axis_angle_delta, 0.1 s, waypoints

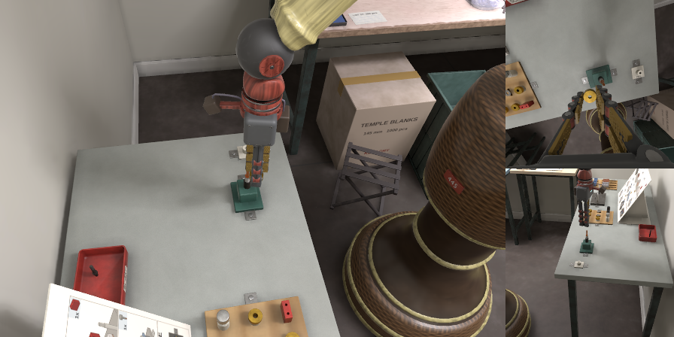R 679 -86 140, 0 1 -100, -39 -92 -1, 26. Camera 869 345 748, -24 -57 -79, -94 34 4

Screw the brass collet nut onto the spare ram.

position: 0.5 -3.9 -0.5; rotation: 0.02 0.03 -1.00 2.0; gripper: 0.0
